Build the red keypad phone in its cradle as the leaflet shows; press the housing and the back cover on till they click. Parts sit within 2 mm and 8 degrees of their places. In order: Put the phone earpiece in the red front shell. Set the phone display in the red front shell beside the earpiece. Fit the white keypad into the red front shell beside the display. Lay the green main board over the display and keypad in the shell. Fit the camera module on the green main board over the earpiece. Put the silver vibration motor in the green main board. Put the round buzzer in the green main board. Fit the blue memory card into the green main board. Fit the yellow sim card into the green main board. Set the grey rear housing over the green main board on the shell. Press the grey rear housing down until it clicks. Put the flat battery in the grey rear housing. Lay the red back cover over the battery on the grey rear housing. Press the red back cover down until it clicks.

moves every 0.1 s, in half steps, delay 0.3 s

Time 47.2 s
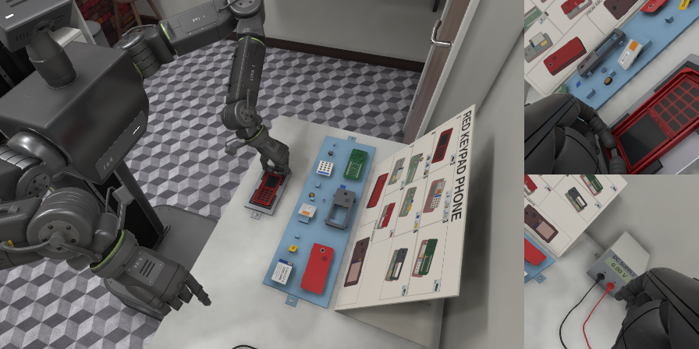C552 R457632296500600500593500463061t513489603i513589604m505537563r491534556l482533550e362583287 L495688396500600500408500539004t515474591i516450592m505464559r492466552l482467547e481610473

hold
Lt500499499i500501499
Lt500499500i500501500
Lt500501500i500499500
Lt500502500i500498500
Lt500503500i500497500
Li499495500m500500502r500500502l500500501
Lm500500503
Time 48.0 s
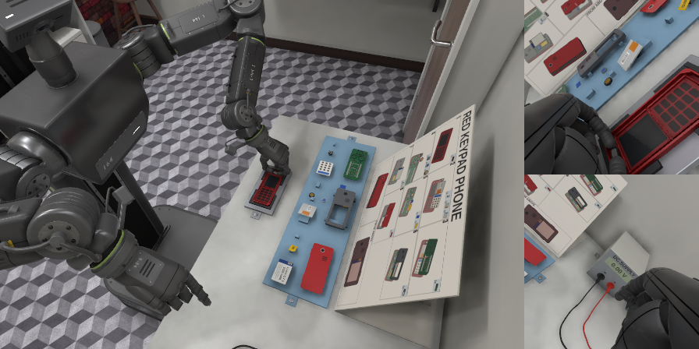C552 R457632296500600500593500463061t513489603i513589604m505537563r491534556l482533550e362583287 L495688396500600500408500539005t515474591i516450592m505464559r492466552l482467547e481610473

Ll500500501
L498494501r500500502l500500501
L498486501m500500501l500500501
L498484501l500500501
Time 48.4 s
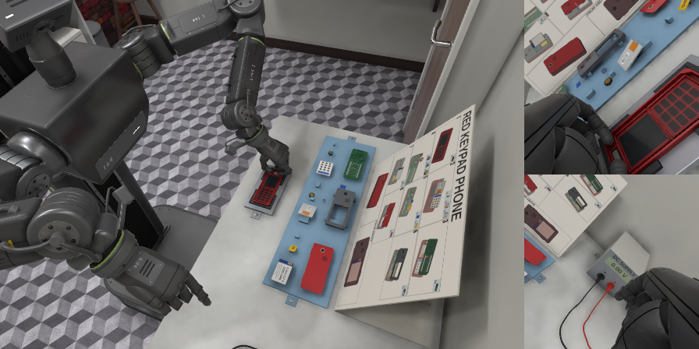C552 R457632296500600500593500463061t513489603i513589604m505537563r491534556l482533550e362583287 L495688396500600500408500539010t515477591i515445592m505464561r492466553l482467548e481610473

hold
Lr500501501l501500501
hold
hold
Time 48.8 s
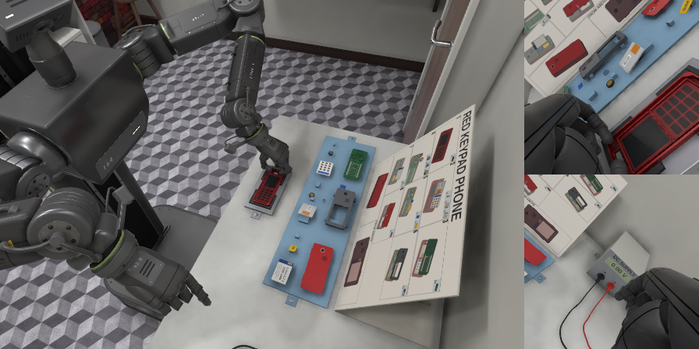C552 R457632296500600500593500463061t513489603i513589604m505537563r491534556l482533550e362583287 L495686396500600500408500539010t515477591i515445592m505464562r492466555l482467549e480609473

L503484494496500502500t499505500i499495500
L509470484495500503500t498511500i498489500
L527468458487500505500t497511501i498489500
L545476435481500508500t498507499i499493499e510496467
L558486414478502510500t499503499e516506453
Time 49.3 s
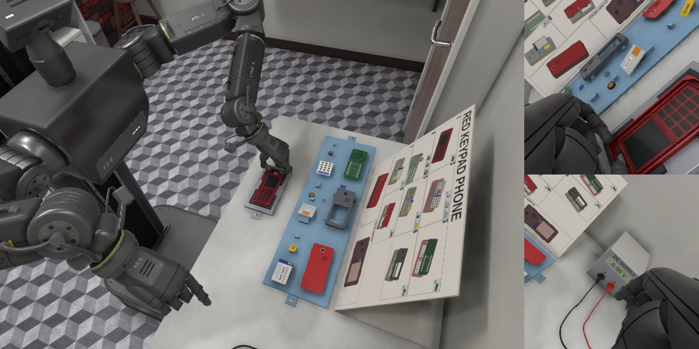C552 R457632296500600500593500463061t513489603i513589604m505537563r491534556l482533550e362583287 L496685395499600499408500539014t514480591i514442592m505464562r492467556l482467550e480609474

L564494404476502511500t501501499e518510440
L566500399473502510500
L562506401473502510500
L555514416475502509500
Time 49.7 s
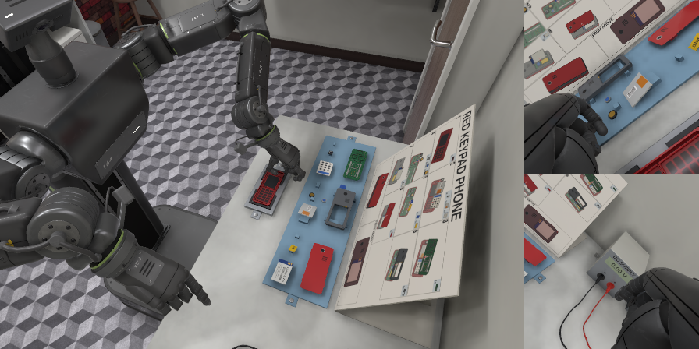C552 R457632296500600500593500463061t513489603i513589604m505537563r491534556l482533550e362583287 L503681385495599491408499539028t512489590i513432591m505464562r492467556l482467550e481608470

L543524436479502507500
L527520461
L513514482
L503504494496500500500
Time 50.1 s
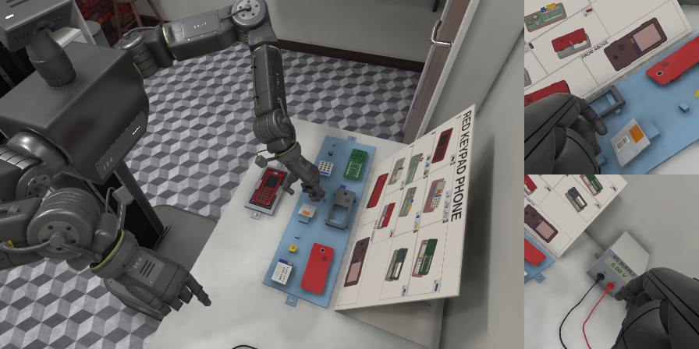C552 R457632296500600500593500463061t513489603i513589604m505537563r491534556l482533550e361583287 L512683369489597478409499541028t513489590i513432591m505464562r492467556l482467550e484612460

L500500500
hold
hold
L497510504
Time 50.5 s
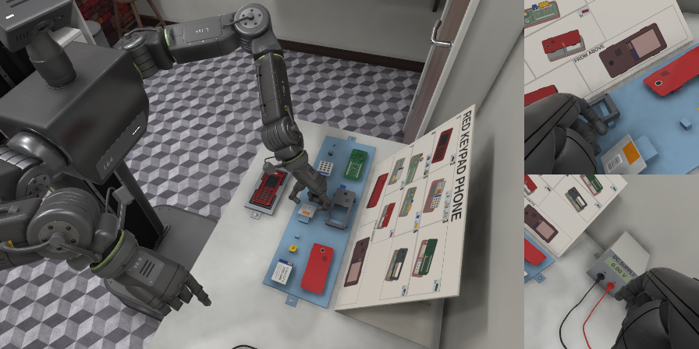C552 R457632296500600500593500463061t513489603i513589604m505537563r491534556l482533550e361583287 L515685365487596473409499541028t513489590i513432591m505464562r492467556l482467550e485615456

L496518502500498500500
L496522502
L498522501e501508490
hold
hold
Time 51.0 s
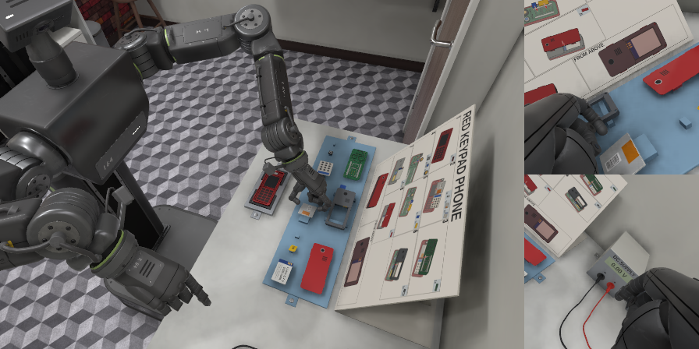C552 R457632296500600500593500463061t513489603i513589604m505537563r491534556l482533550e361583287 L515686365487595473409499541028t513489590i513432591m505464562r492467556l482467550e485616456

L499502503
hold
hold
hold
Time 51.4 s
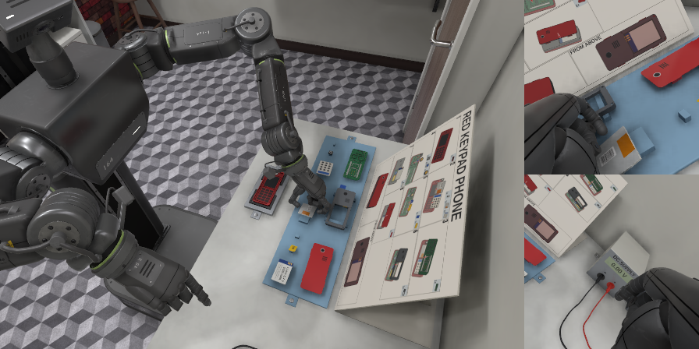C552 R457632296500600500593500463061t513489603i513589604m505537563r491534556l482533550e361583287 L515689365487595473408499540028t513489590i513432591m505464562r492467556l482467550e485617455

Lt500498500i500503500
Lt501495500i501505500
hold
Lt500496500i500505500
Lt500498500i500505500
Li500505500
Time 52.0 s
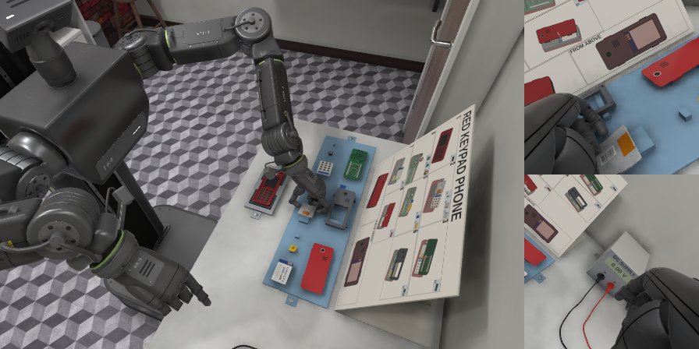C552 R457632296500600500593500463061t513489603i513589604m505537563r491534556l482533550e361583287 L515689366488595473408499540025t513487590i513435591m505464562r492467556l482467550e485617455

Lt500501500i500501500r500500499
Lt500500499i500501499m500500498r500500498l500500498
Lt500497499i500503499m500500497r500500497
Ll500500498
Lm500500498r500500498l500500498
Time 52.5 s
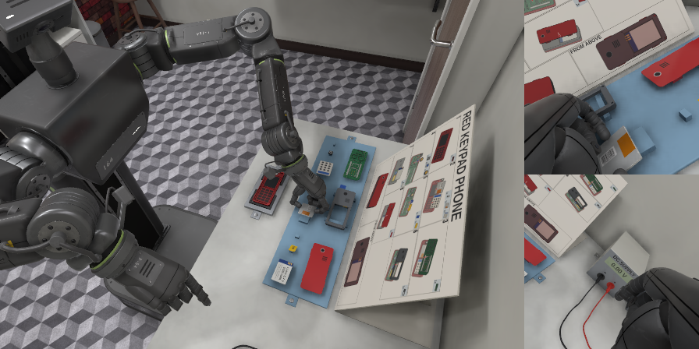C552 R457632296500600500593500463061t513489603i513589604m505537563r491534556l482533550e361583287 L515689366488595473408499540020t514485591i514440592m505464562r492467556l482467550e485617455

Lm500500498r500499498
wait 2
L498484501
L494468506502500499500
L477458524505500497500
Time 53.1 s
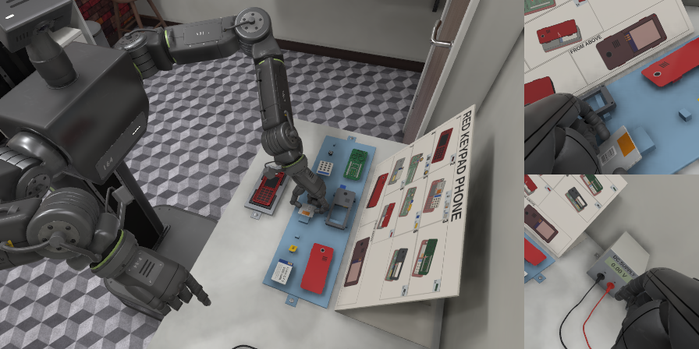C552 R457632296500600500593500463061t513489603i513589604m505537563r491534556l482533550e361583287 L515689366488595473408499540020t514484591i514439591m505464558r492466552l482467547e485617455

L454458550511500494500
L431468574514500492500e487466559
L417482590519500492500e483470566
L411494596519500492500e481476562
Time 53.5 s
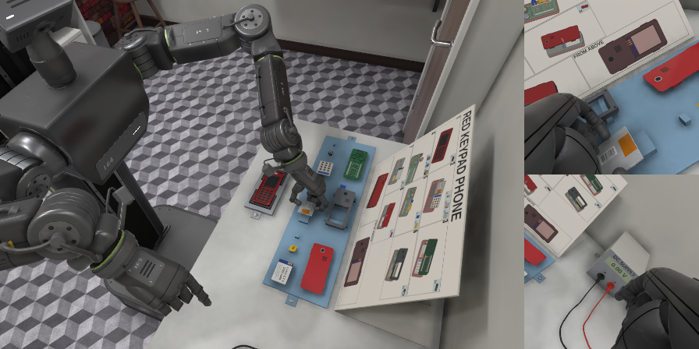C552 R457632296500600500593500463061t513489603i513589604m505537563r491534556l482533550e361583287 L514687366488596473408499540020t514484591i514439592m505464558r492466551l482467547e485615457

L415502591519500492500
L431514574515500494500
L448520555512500496500
L468520533508500498500
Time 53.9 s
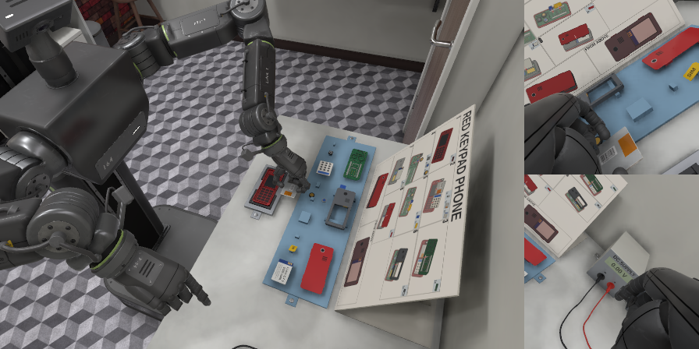C552 R457632296500600500593500463061t513489603i513589604m505537563r491534556l482533550e361583287 L502682379493598482408500540020t514484591i514439592m505464558r492466551l482467547e483610467

hold
hold
hold
hold
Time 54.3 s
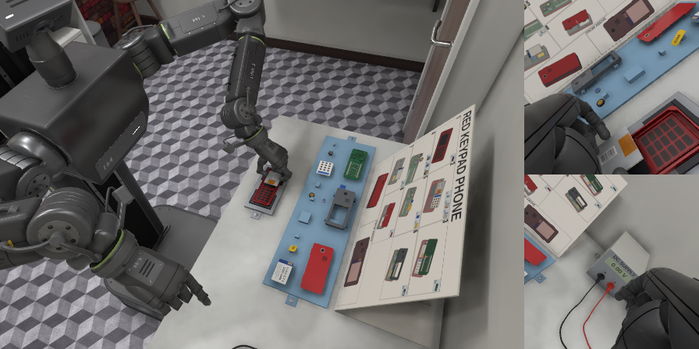C552 R457632296500600500593500463061t513489603i513589604m505537563r491534556l482533550e362583287 L493684389496599489408501540020t514484591i514439592m505464558r492466551l482467547e481611473

hold
L498504501
L498510501
L498514501
L499512503
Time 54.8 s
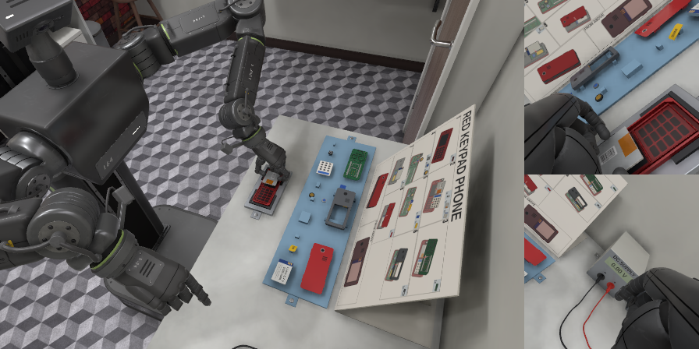C552 R457632296500600500593500463061t513489603i513589604m505537563r491534556l482533550e362583287 L492685390496599490408500540020t514484591i514439592m505464558r492466551l482467547e481611473

hold
hold
L498500501
hold
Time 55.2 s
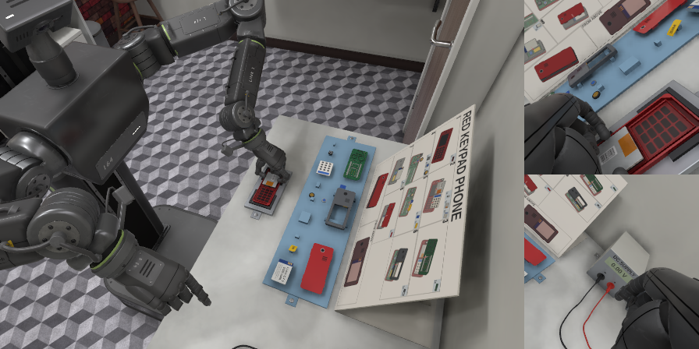C552 R457632296500600500593500463061t513489603i513589604m505537563r491534556l482533550e362583287 L492687390496599490408500540020t514484591i514439592m505464558r492466551l482467547e481612473

hold
Lt500499500i500502500
Lt499500500i500501500
Lt500501500i500499500
Lt500502500i500498500
Lt500503500i500496500
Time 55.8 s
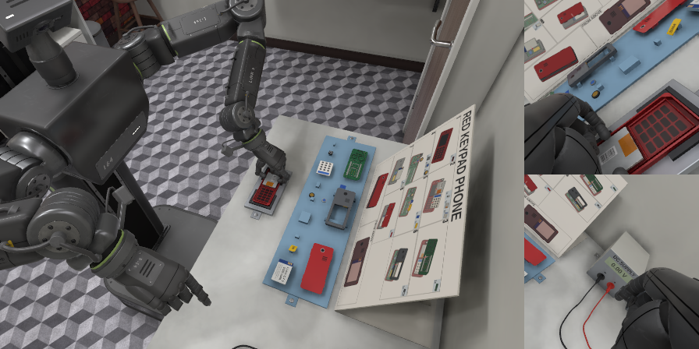C552 R457632296500600500593500463061t513489603i513589604m505537563r491534556l482533550e362583287 L492688390496599490408500540020t514484591i514439592m505464558r492466551l482467547e481613473

Lt500503500i500496500m500500502r500500502l500500501
Lm500500503
Lm500500504r500501502l500500503
L499496503r500500502l500501502
